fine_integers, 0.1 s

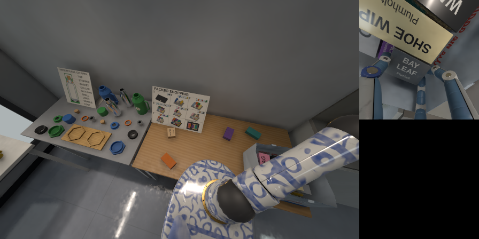R 359 -454 143, 3 -5 -100, 100 1 3, 60, tips 0 -72 150, 14 15 149, -14 15 149. Base. Camera 9 169 848, 55 14 -83, 26 -97 0
35943,-45449,14307,21732,21897,-123,5977,0,-7219,14959,1418,1530,14862,-1403,1509,14912,0,0,0

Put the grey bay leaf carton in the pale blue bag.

35929,-45451,14351,21725,21887,-130,4505,0,-6289,15216,1465,1096,14699,-1431,1129,14761,10,6,0
